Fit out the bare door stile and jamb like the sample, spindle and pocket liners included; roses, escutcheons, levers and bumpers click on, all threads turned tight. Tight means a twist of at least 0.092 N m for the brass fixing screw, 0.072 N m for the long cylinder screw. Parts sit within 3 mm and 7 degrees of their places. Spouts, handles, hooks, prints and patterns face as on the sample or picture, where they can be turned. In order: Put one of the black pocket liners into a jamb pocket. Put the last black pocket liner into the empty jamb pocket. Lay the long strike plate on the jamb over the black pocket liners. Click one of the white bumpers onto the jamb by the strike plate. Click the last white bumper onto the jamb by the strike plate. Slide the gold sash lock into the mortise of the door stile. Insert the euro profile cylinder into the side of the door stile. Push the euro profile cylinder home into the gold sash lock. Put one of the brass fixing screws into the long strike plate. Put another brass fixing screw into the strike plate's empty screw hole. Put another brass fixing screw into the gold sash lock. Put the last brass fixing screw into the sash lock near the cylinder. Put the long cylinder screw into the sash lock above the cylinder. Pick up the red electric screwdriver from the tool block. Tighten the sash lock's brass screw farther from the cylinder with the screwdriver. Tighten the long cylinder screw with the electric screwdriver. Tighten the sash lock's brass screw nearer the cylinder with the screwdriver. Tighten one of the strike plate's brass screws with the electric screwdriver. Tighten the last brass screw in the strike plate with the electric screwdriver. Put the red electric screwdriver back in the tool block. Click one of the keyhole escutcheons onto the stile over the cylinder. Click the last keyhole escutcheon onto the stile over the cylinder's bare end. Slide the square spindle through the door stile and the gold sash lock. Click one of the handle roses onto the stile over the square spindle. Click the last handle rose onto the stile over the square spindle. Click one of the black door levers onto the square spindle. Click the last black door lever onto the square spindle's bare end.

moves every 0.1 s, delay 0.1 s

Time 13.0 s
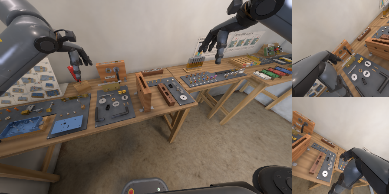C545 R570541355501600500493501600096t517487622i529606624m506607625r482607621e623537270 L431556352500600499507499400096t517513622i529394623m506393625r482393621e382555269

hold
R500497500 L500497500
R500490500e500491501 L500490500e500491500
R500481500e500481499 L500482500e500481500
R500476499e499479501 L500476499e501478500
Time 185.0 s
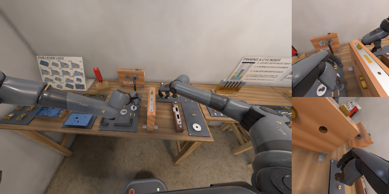C545 R539635387513598513417503556016t517530623i525563625m506562625r487540566e602574296 L490621357538592507514502401025t516482623i526425625m506456574r487460567e404534294

R482502522504500500500
R489502513
R495501507
hold
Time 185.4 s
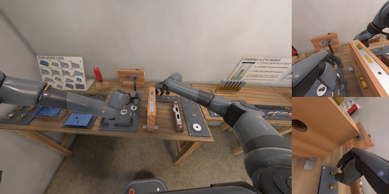C545 R530637398513598517417501556016t517530623i525563625m506562625r487540566e592577303 L490621357538592507514502401025t516482623i526425625m506456574r487460567e404534294

R500500502
R500500501
hold
hold
R500500500
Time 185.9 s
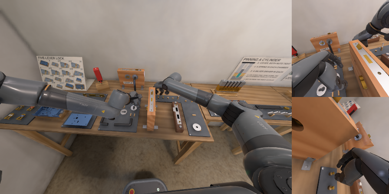C545 R530637399513598518417501556016t517530623i525563625m506562625r487540566e591577303 L490621357538592507514502401025t516482623i526425625m506456574r487460567e404534294

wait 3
R500505500
R500510500
R501515500
R501517501
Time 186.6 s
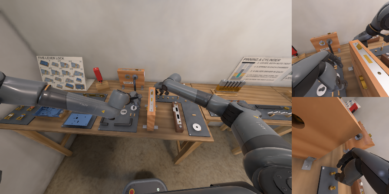C545 R530638399513598518417501556016t517530623i525563625m506562625r487540566e590578303 L490621357538592507514502401025t516482623i526425625m506456574r487460567e404534294

R500514501
R500509500
R500505500
R500503500
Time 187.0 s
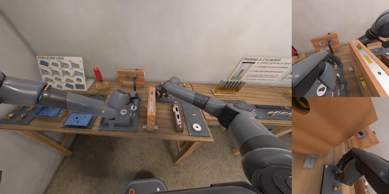C545 R530644399513598518417501556016t517530623i525563625m506562625r487540566e588580303 L490621357538592507514502401025t516482623i526425625m506456574r487460567e404534294

hold
R501501500
Rt500502500i500497500m500496499
Rt500504500i500495500m500494499
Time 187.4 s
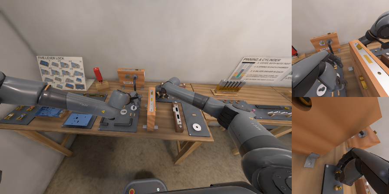C545 R530645399513598518417501556016t517530623i525563625m506562625r487540566e588580303 L490621357538592507514502401025t516482623i526425625m506456574r487460567e404534294

Rm500494500
Rt500504500i500495500m500496500
Rt500503500i500495500m500495500
Rt500503500i500495500m500495500
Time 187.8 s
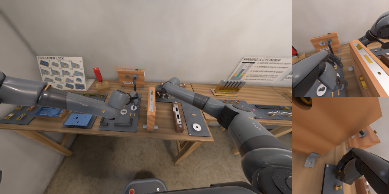C545 R530645399513598518417501556007t517534623i524558625m506556625r487540566e588580303 L490621357538592507514502401025t516482623i526425625m506456574r487460567e404534294

Rt500504500i500495500
Rt500501500i500499500m500500499
Rt500502499i500499499m500500499r500500499
Rt500505499i500498499m500497499r500500497
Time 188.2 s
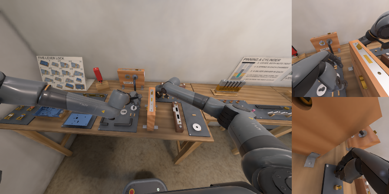C545 R530645399513598518417501556001t517535624i524554625m506553625r487540566e588580303 L490621357538592507514502401025t516482623i526425625m506456574r487460567e404534294

Ri500497499
hold
Ri500496499m500498499r500500498
R500499499i500497499
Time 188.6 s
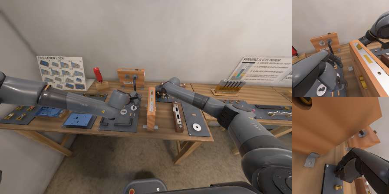C545 R530645399513598518417501556000t517536624i524554625m506552625r487540563e588580303 L490621357538592507514502401025t516482623i526425625m506456574r487460567e404534294

R500495499
R500490500
R500486500
R500484499
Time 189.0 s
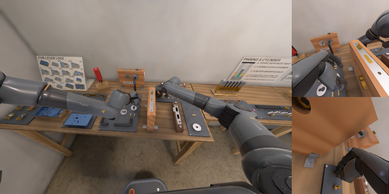C545 R530643399513598518417501556000t517536624i524553625m506552625r487540562e589580303 L490621357538592507514501401025t516482623i526425625m506456574r487460567e404534294

R501477498e509488500
R502469496500498500500
R504461489500493500500
R505456482500490500500
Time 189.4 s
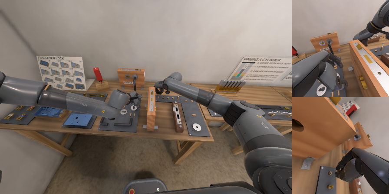C545 R531633398513597518416501555000t517536624i524553625m506552625r487540562e592575303 L490621357538592507514501401025t516482623i526425625m506456574r487460567e404533294

R506452479500488500500
R504451478500487500500
R495453477500486500500
R485457476499485500500
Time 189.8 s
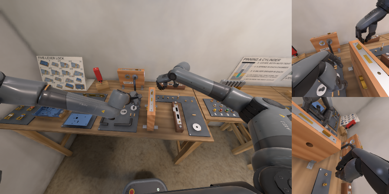C545 R532614390510597521408500540000t517536624i524553625m506552625r487540562e601567300 L490621357538592507514502401025t516482623i526425625m506456574r487460567e404533294

R473464475499484500500e499485504
R465470476499484500500e492488509
R464481479499485500500e489494510
R469491483499488500500
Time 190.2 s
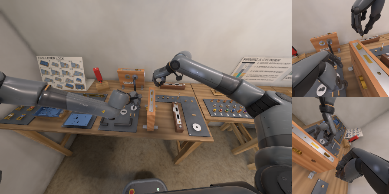C545 R522598380505597522402501519000t517536624i524553625m506552625r487540562e601561301 L490621357538592507514502401025t516482623i526425625m506456574r487460567e404534294

R481502489500493500500
R492508495
R500509499
R501505500
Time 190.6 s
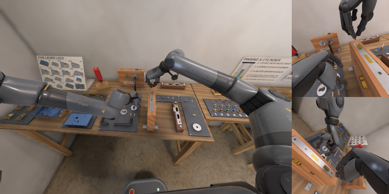C545 R513598375503597523400501507000t517536624i524553625m506552625r487540562e599561303 L490621357538592507514502401025t516482623i526425625m506456574r487460567e404533294

hold
hold
hold
hold
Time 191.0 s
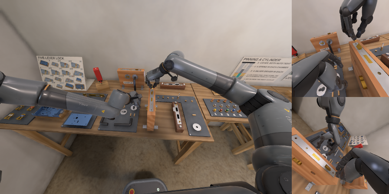C545 R513599375502597522400501507000t517536624i524553625m506552625r487540562e599562303 L490621357538592507514502401025t516482623i526425625m506456574r487460567e404533294

hold
R500503498
R499505496
R499505497
R499503499
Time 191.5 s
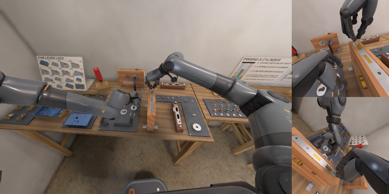C545 R513600374502597522400501507000t517536624i524553625m506552625r487540562e599562303 L490621357538592507514502401025t516482623i526425625m506456574r487460567e404533294

R499503499
hold
R500501500
hold
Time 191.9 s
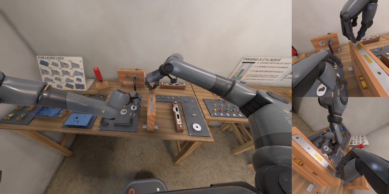C545 R513601374502597522400501507000t517536624i524553625m506552625r487540562e599563303 L490621357538592507514502401025t516482623i526425625m506456574r487460567e404533294

hold
hold
hold
R500501499
R500502499
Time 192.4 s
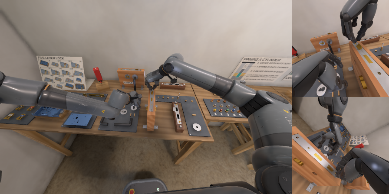C545 R513601374502597522400501507000t517536624i524553625m506552625r487540562e599563303 L490621357538592507514502401025t516482623i526425625m506456574r487460567e404533294

R501502500
hold
hold
hold
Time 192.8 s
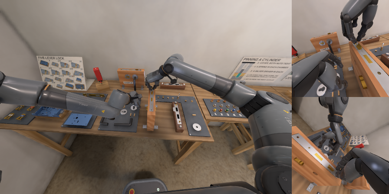C545 R513602374502597523400501507000t517536624i524553625m506552624r487540562e599563303 L490621357538592507514502401025t516482623i526425625m506456574r487460567e404533294

R501499500499499500500
R501498500
hold
hold
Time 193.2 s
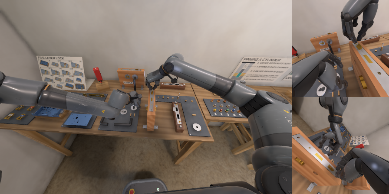C545 R513602374502598522400501506000t517536624i524553625m506552624r487540562e599563303 L490621357538592507514502401025t516482623i526425625m506456574r487460567e404533294

hold
R500501500
hold
R500502500
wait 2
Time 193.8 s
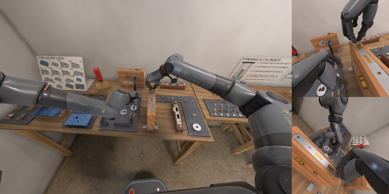C545 R513602374502598522400501506000t517536624i524553625m506552624r487540562e599563303 L490621357538592507514502401025t516482623i526425625m506456574r487460567e404533294

hold
hold
R499502500
R499503500
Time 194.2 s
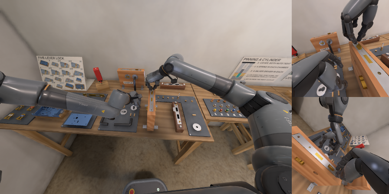C545 R513602374502598522400501506000t517536624i524553625m506552624r487540562e599563303 L490621357538592507514502401025t516482623i526425625m506456574r487460567e404533294

R500503499t501503499i500499500m500499500
R500502499t500501500
Rt500499500i500501500m500501500
Rt500498500
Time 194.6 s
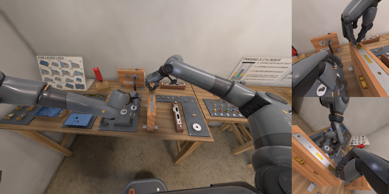C545 R513603374502598522400501506000t517536624i524554625m506553625r487540562e599563302 L490621357538592507514502401025t516482623i526425625m506456574r487460567e404533294

Rt500498500i500502500m500502500
Rt500498500i500503500m500503500
R500500500t500495500i501508500m500508500r500500501
Rm500509500r500500503
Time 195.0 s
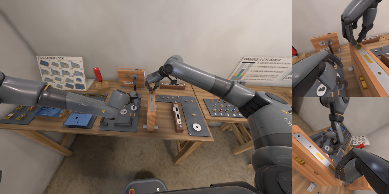C545 R513603374502598522400501506004t517534624i524555625m506554625r487540562e599564302 L490621357538592507514502401025t516482623i526425625m506456574r487460567e404533294

Rt500498500m500506500
Rt500501500r500500503
R500498500r500500502
R500492500
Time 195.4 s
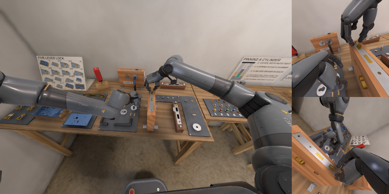C545 R513603374502598522400501506015t517530624i525562625m506562625r487540565e599564303 L490621357538592507514502401025t516482623i526425625m506456574r487460567e404533294

R500486500r500500501
R500485500
R500487500
R500491500
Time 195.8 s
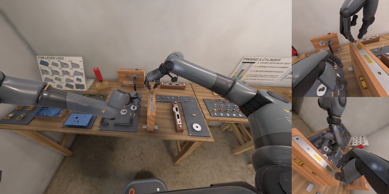C545 R513599374502598522400501506014t517532624i525562625m506562625r487540566e599562303 L490621357538592507514502401025t516482623i526425625m506456574r487460567e404533294

R500496500
R500498500
hold
hold
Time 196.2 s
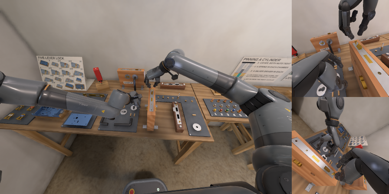C545 R513596374502598522400501506014t517532624i525562625m506562625r487540567e598561303 L490621357538592507514502401025t516482623i526425625m506456574r487460567e404533294

hold
R504499503500503501500t500499500i500501500 L495498502499500502500
R509498508500506501500 L488495505499499505500
R516497513500509500500 L479492509498498509500
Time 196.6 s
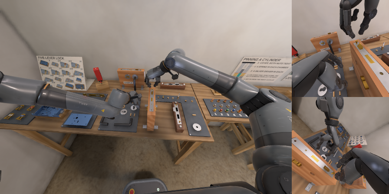C545 R514596374502598522400500508014t517532624i525562625m506562625r487540567e599561303 L489620357537593506514501401025t516482623i526425625m506456574r487460567e404533294

R521498518500511500500 L472490512497498512500
R525505523500514500500 L465489515497498515500e508471495
R527515525500516500500 L462488516497498516500e511472496
R526527523501515499500 L465488516497497515500e508481497
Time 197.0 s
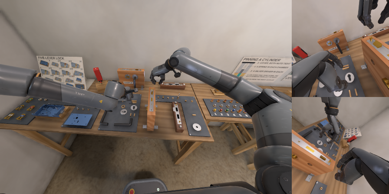C545 R524597383506598521404500527016t517531624i525563625m506562625r487540567e600561302 L475616363518598503517500401025t517482623i526425625m506456574r487460567e406524292

R523535520501512500500 L470490513497498513500e502493498
R518542516500510500500 L478493510498499510500e500498499
R515544514500509500500 L485495506499499507500
R512546512501508500500 L492497503
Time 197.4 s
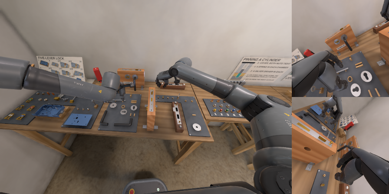C545 R533613391510598519410500544016t517531624i525563625m506562625r487540567e601565300 L463613368502600500519499402025t517482623i526425625m506456574r487460567e407519291

R512544512501507500500
R511539510501506500500e494513500
R510532509501506500500
R507522506500504499500
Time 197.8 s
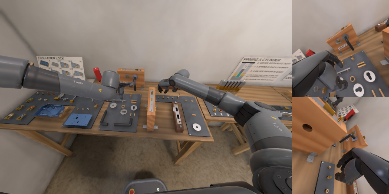C545 R538631396511598519415500553016t517531624i525563625m506562625r487540567e598572300 L461612368500600500520500402025t517482623i526425625m506456574r487460567e407518291

R505514503500503500500
R502507502
R501504500
hold
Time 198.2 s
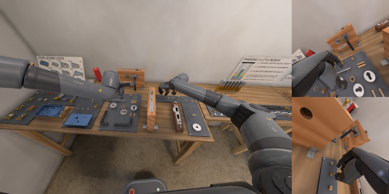C545 R540636398512598518417500556016t517531624i525563625m506562625r487540567e597575300 L461612368500600500520500402025t517482623i526425625m506456574r487460567e407518291

hold
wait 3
R501505501
R501511501
R501515501500500499500
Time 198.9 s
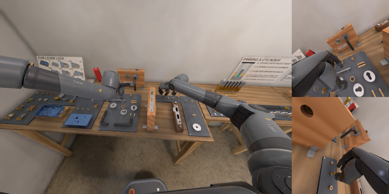C545 R541638398512598518417500556016t517531624i525563625m506562625r487540567e597576300 L461612368500600500520500402025t517482623i526425625m506456574r487460567e407518291

R501516501
R501514501
R500509501
R500505500
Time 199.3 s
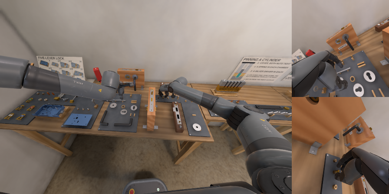C545 R541644398513597518417501556016t517531624i525563625m506562625r487540567e595578300 L461612368500600500520500402025t517482623i526425625m506456574r487460567e407518291

hold
R500501500
Rt500505500i500496500m500497500
Rt500507500i499494500m500495500
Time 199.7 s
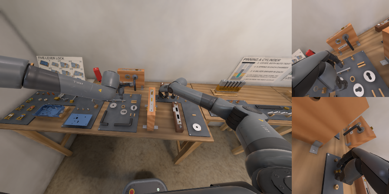C545 R541645398513597518417501556016t517531624i525563625m506562625r487540567e594579300 L461612368500600500520500402025t517482623i526425625m506456574r487460567e407518291

Ri499494500m500495500
Rt500506500i499494500m500494500
Rt500506500i499494500m500494500
Rt500504499i499494499m500494499
